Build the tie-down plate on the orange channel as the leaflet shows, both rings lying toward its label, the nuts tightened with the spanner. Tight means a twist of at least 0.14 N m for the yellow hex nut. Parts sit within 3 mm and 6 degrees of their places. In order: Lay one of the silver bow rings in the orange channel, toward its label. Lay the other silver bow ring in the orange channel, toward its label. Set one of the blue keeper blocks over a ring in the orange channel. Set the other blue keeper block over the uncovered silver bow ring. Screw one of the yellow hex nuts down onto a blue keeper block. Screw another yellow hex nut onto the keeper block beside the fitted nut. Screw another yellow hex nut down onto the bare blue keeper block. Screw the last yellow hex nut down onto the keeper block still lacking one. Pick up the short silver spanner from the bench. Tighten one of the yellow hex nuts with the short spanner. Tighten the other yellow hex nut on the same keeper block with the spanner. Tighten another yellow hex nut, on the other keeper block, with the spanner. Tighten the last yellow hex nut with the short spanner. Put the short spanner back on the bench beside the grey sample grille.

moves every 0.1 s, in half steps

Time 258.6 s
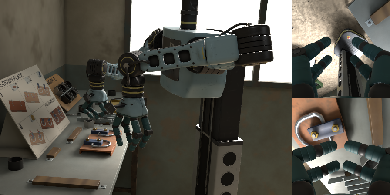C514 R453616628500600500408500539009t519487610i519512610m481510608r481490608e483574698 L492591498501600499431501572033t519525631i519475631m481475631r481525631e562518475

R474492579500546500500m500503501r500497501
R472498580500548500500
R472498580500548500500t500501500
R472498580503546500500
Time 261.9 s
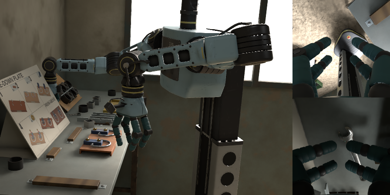C514 R392625683500600500510500599011t519487609i519514610m481513609r481486609e468566689 L492591498501600499431501572033t519525631i519475631m481475631r481525631e562518475

R501538512500492500500t500505500m500495500r500505500
R501536512500492500500t500505500i500495500m500495500r500505500
R503530508t500505500i500495500m500495500r500505500
R502524503t500504500i500495500m500495500r500505500
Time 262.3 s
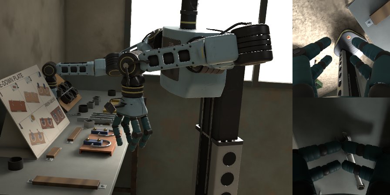C514 R392631685500600500506500600000t519494609i519508609m481507609r481492609e468567687 L492591498501600499431501572033t519525631i519475631m481475631r481525631e562518475

R503522500t500501499i500498499m500498499r500502499
R503518500t500502499i500497498m500497498r500503498
R503512500
Rt500503499i500497498
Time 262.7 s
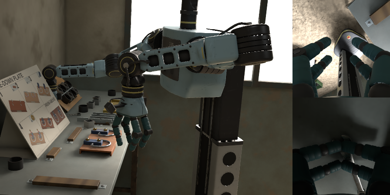C514 R392634685500600500505500600000t519494609i519506609m481506609r481493609e468568686 L492591498501600499431501572033t519525631i519475631m481475631r481525631e562518475

Rt500503498i500495497m500496497r500504497
hold
hold
R504502495500494500500
R508502487500488500500
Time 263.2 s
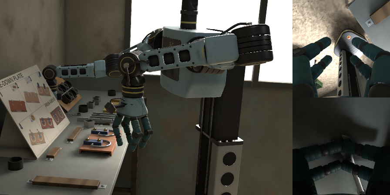C514 R392634685500600500505500600000t519495609i519506609m481506609r481494609e468568686 L492591498501600499431501572033t519525631i519475631m481475631r481525631e562518475

R509502478500482500500
R511502477500480500500
R511502477499480498500
R509502481499484498500
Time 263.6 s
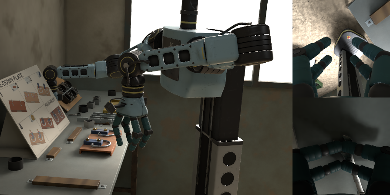C514 R393634682499600500494500600000t519495608i519506609m481506609r481494609e469569687 L492591498501600499431501572033t519525631i519475631m481475631r481525631e562518475

hold
R505502494500494500500
hold
hold
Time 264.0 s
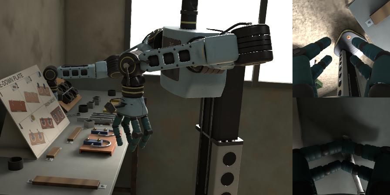C514 R393634680499600500490500599000t519495608i519506609m481506609r481494609e469569687 L492591498501600499431501572033t519525631i519475631m481475631r481525631e562518475

hold
R503490500i500496498
R503480500500496497500t500497500i500501499m500501499r500499499
R502478503502488499500t500488500i500511500m500511500r500489500
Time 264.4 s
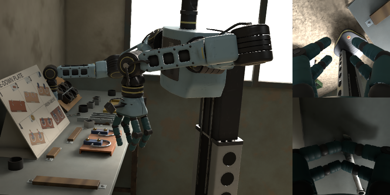C514 R393633680500600500489500599000t519494609i519507609m481506609r481493609e469569688 L492591498501600499431501572033t519525631i519475631m481475631r481525631e562518475

R505482506500480500500t500485500i500516500m500516500r500484500
R506488508500470500500t500486501i500516501m500516501r500484501
R505492511500466500500t500490500
R505494511500464500500t500495500i500505500m500506500r500495500
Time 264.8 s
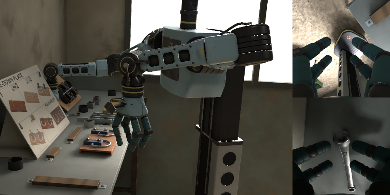C514 R394631682500600500472500596030t519477609i519523610m481523609r481477609e470568689 L492591498501600499431501572033t519525631i519475631m481475631r481525631e562518475

R504494509500468500500
R503494508500474500500
R504496505500482500500
R502496503
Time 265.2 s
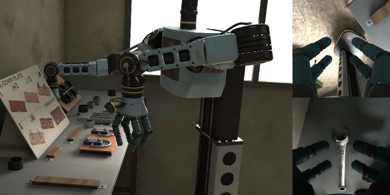C514 R394630683500600500459500591032t519476609i519524609m481524609r481476609e470568690 L492591498501600499431501572033t519525631i519475631m481475631r481525631e562518475

hold
R501498502500498500500
hold
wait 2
R503512500500502500500
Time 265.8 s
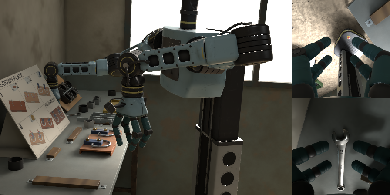C514 R394630683500600500457500590032t519476609i519524609m481525609r481476609e470568690 L492591498501600499431501572033t519525631i519475631m481475631r481525631e562518475

R504524499
R504530499
R502526499
R503518500
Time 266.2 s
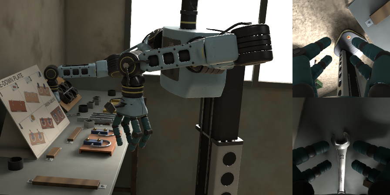C514 R394634683500600500458500591032t519476609i519524609m481525609r481476609e470569689 L492591498501600499431501572033t519525631i519475631m481475631r481525631e562518475

R503508500
hold
hold
hold
Rt500505500i500495500m500495500r500505500
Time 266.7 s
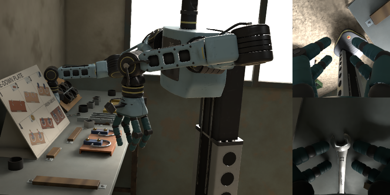C514 R394635683500600500458500591032t519476609i519524609m481524609r481476609e470569688 L492591498501600499431501572033t519525631i519475631m481475631r481525631e562518475

hold
Rt500505500i500495500m500495500r500505500
Rt500501500i500500501m500495500r500505500
Rt500499500i500501500m500495500r500505500
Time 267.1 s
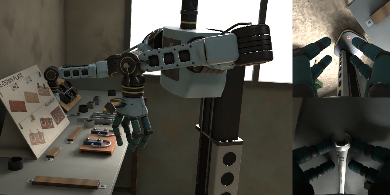C514 R394635683500600500458500591024t519480609i519521609m481518609r481482609e470569689 L492591498501600499431501572033t519525631i519475631m481475631r481525631e562518475

Rm500495500r500505500
Rm500495500r500505500
Rm500495500r500505500
Rm500495500r500505500
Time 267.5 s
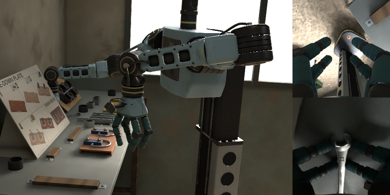C514 R394635683500600500458500591026t519479609i519521609m481513609r481488609e470569689 L492591498501600499431501572033t519525631i519475631m481475631r481525631e562518475

Rm500501500r500505500
Rt500502499i500496499m500497498r500503498
Rt500503498i500495498m500496497
hold
R501500502t500502499i500497498r500502498
R502500499i500497499m500497499r500502499
R502498499
Ri500498500
Ri500499500r500503499
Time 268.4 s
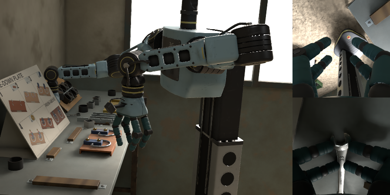C514 R394635683500600500458500591019t519482607i519517607m481511608r481490608e470569689 L492591498501600499431501572033t519525631i519475631m481475631r481525631e562518475

R503498500t500502500i500498499m500496498r500504498
Ri500497499
Rt500503499i500496498m500495497r500505497
R501496502m500494496
Ri500495498r500506496
Rt500504498i500494497m500493495r500507495
R503494500m500492495
R503490500i500493496r500508495
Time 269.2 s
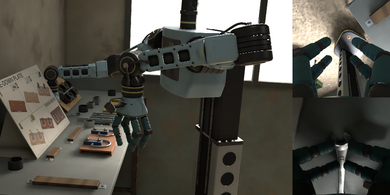C514 R394634683500600500458500591019t519482608i519517608m481511608r481490608e470569689 L492591498501600499431501572033t519525631i519475631m481475631r481525631e562518475

R503482500t500505498m500491494r500509494e498490507
R503474500t500506497i500492495m500490493r500509493
R503466500
R502458499t500506496i500491494m500489492r500510492
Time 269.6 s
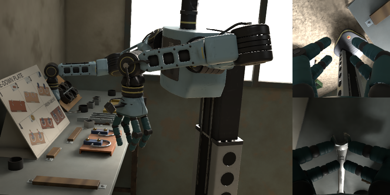C514 R394631683500600500458500591019t519482608i519517608m481511609r481490609e470567691 L492591498501600499431501572033t519525631i519475631m481475631r481525631e562518475

R502456499
R502462499t500507495i500489493m500488490r500511490
R503472500
Rt500508495i500488492m500487490r500512489
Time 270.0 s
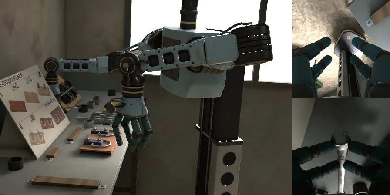C514 R394625683500600500458500591018t519482608i519517608m481511609r481490609e470566692 L492591498501600499431501572033t519525631i519475631m481475631r481525631e562518475

hold
Rt500509494i500487491m500486488r500513488
hold
Ri500486490m500485487r500514487
hold
Rt500510493i500485489m500484486r500515486
hold
hold
R503498498
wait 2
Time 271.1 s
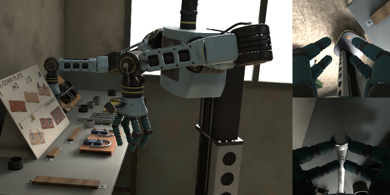C514 R394624683500600500458500591018t519482608i519517608m481511609r481490609e470565692 L492591498501600499431501572033t519525631i519475631m481475631r481525631e562518475

R503498500
hold
R504496502
R518484507
R535470511
R559462516
